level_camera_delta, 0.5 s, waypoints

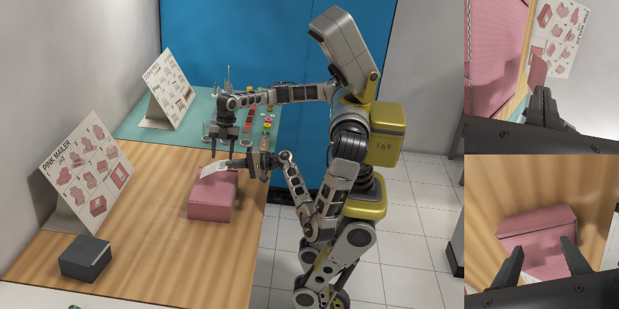R -9 962 1555, -6 96 -27, 99 2 -14, 56. L 18 935 1452, -97 20 13, -20 -98 3, 0. Base. Camera 1099, 2 52 85, 100 -3 0

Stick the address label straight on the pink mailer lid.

R498502500500500499501 L498501500500500500501 B503500500
